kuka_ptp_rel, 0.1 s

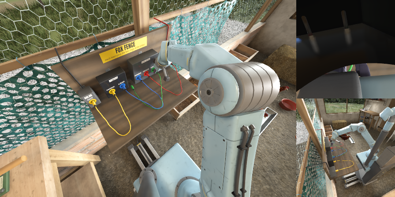R joints -60 37 6 79 -4 50 -44, 314 602 69, 0 41 -91, 100 0 0, 12. Torso joints 432. Camera -18 239 506, 33 43 -84, 80 -60 0

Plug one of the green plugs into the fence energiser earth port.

PTP_REL {A1 -0.34, A2 0.81, A3 -0.13, A4 -1.30, A5 -0.38, A6 0.62, A7 0.20}
GRIP(0.0)
